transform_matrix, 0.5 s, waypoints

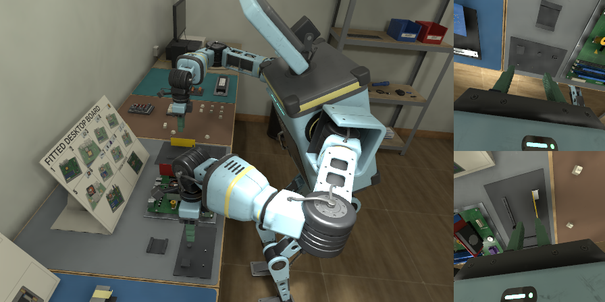R 486 -193 123, 0 0 -100, -21 -98 0, 23. L 464 348 129, -1 1 -100, -21 -98 -1, 59. Base. Camera 491 896 764, -15 -81 -57, -99 14 7
right matrix: 0.978 -0.206 0.002 0.486 -0.206 -0.978 0.000 -0.193 0.002 0.000 -1.000 0.123; gripper: 0.023
left matrix: 0.977 -0.211 -0.012 0.464 -0.211 -0.977 0.008 0.348 -0.013 -0.005 -1.000 0.129; gripper: 0.059
base: 0.000 0.000 0.000

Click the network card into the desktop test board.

right matrix: 0.978 -0.206 0.002 0.485 -0.206 -0.978 0.005 -0.211 0.001 -0.006 -1.000 0.081
left matrix: 0.977 -0.211 -0.012 0.464 -0.211 -0.977 0.009 0.348 -0.014 -0.006 -1.000 0.128
